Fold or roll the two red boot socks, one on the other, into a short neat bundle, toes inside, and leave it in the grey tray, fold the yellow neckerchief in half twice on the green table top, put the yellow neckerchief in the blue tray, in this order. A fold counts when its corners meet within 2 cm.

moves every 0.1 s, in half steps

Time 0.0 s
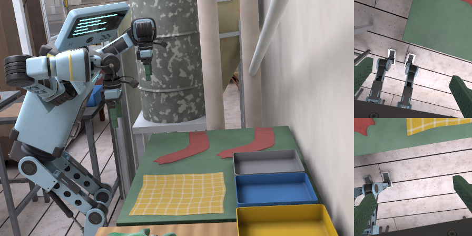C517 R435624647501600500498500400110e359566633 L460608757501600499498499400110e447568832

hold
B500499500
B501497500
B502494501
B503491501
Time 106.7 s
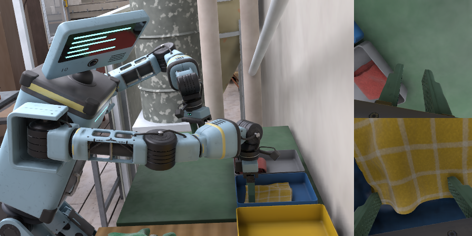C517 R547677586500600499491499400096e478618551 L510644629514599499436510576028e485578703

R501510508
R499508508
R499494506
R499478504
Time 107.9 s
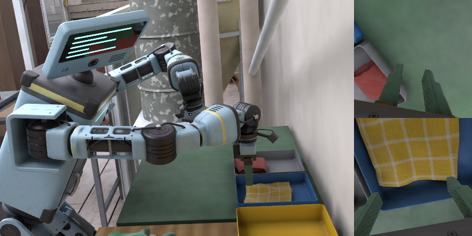C517 R545662586500600500491500400093e479611547 L511644629514599499436510576028e485578703

R509508497499500496477
R515516494499500492460
R517520495499500492461e502502500
R519520495499500492460
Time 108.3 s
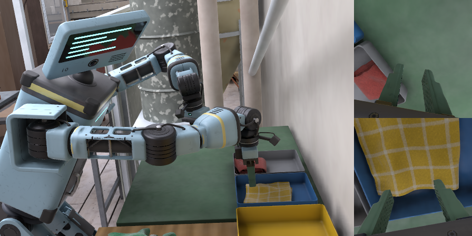C517 R549665585505600499491500400052e479612547 L511644629514599499436510576028e485578703

R519520495499500492468
R519524493499500492470
R517532495499500492500
R517542497499500494500
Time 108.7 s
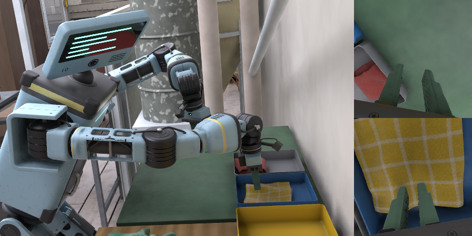C517 R552671584511599499491500400014e478614548 L511644629514599499436510576028e485578703

R511542498
R506534499500500498500
R503518505500498498500
R502506512500496500500
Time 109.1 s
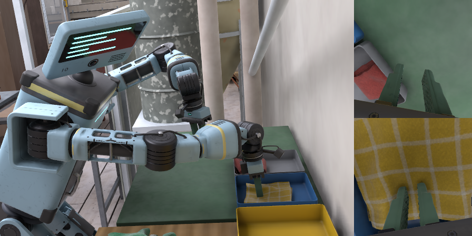C517 R554677584512599499492500400015e478617550 L510644629514599499436510576028e485578703

R503506517500494500500
R503506519500494500500
R501506518500496500500
R501506516500496500500
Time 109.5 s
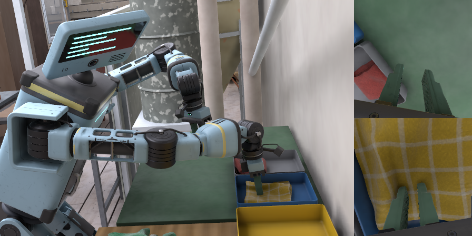C517 R554676587512599499496500400014e478617554 L510644629514599499436510576028e485578703

R500506510
hold
hold
hold
R500498502
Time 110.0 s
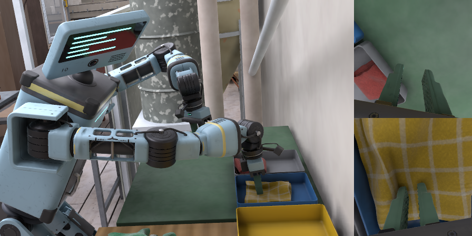C517 R554676589512599499497499400014e479617555 L510644629514599499436510576028e485578703

R500490502
R500478500
R498464498500500500508
R490450496
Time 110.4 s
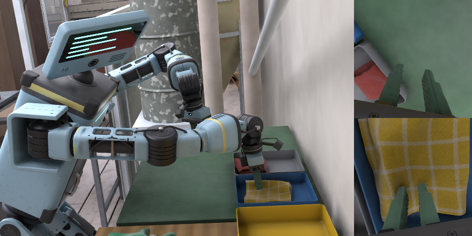C517 R554671589512599499497499400022e479615554 L511644629514599499436510576028e485578703

R483440495500502500524e502468464
R470432495
R457430493500502500520
R440440494500504500500
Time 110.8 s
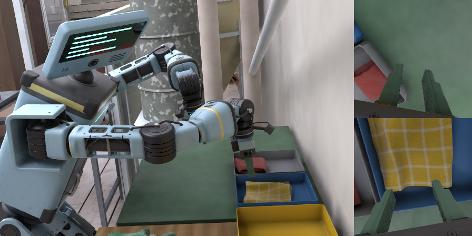C517 R546656587513599499495499400057e478609543 L511644629514599499436510576028e485578703

R430452496500504500517
R425462498500504500500e482488438
R425470498500504500510e483488446
R435476499e484494459
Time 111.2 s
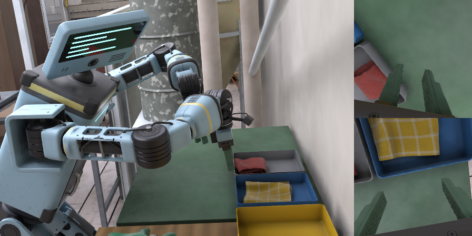C517 R530648587514599498492499400080e475606530 L511644629514599499436510576028e485578703

R451482500502502500500e489494470
R472490499e494498485
Re499500496
hold
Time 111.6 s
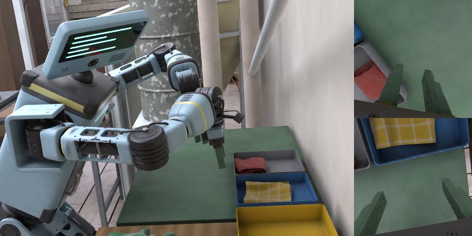C517 R525646587514599499491500400080e473605525 L511644629514599499436510576028e485578703

hold
hold
hold
R523506498499500496492
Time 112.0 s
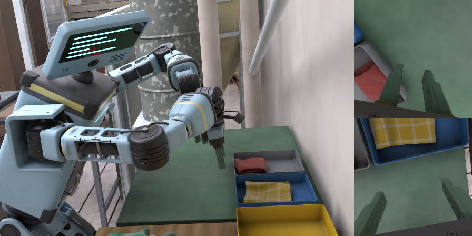C517 R525646587514599499491500400080e473605525 L511644629514599499436510576028e485579703

R549514498498500489480
R565520497498500486500
R574520494499500484483
R582522493499500482500
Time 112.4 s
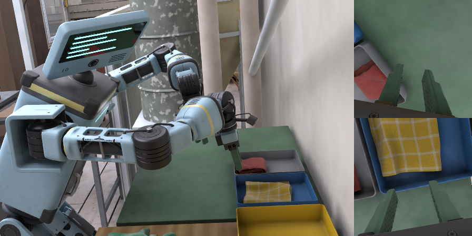C517 R541650586525597498491500400046e475607530 L511644629514599499436510576028e485579703

R588524494499500480487e511506532
R590526493499500480500e509508534
R588530494498500477489e510512538
R582540495498500477500
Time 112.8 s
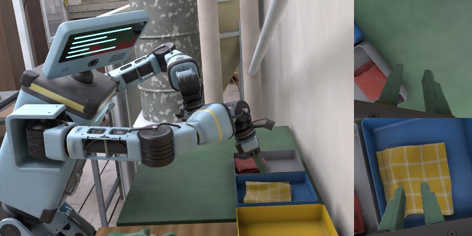C517 R560657584539592496491500400023e477609538 L511644629514599499436510576028e485578703

R576546494498500477493
R570550495499500480500
R559554498499500482500
R541552499498500488500
